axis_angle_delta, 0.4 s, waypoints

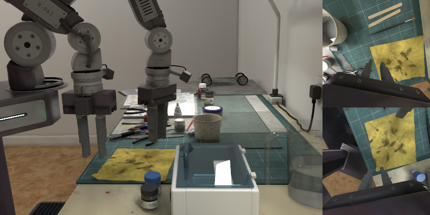R 232 235 60, 0 -1 -100, 78 63 0, 28. L 216 438 44, -3 -4 -100, 21 -98 3, 28. Camera 891 -99 345, -75 62 -25, 64 76 -4

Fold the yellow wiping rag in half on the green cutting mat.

right position: 0.0 0.0 0.0
left position: -3.1 -2.5 0.6; rotation: -0.12 0.13 0.98 25.5
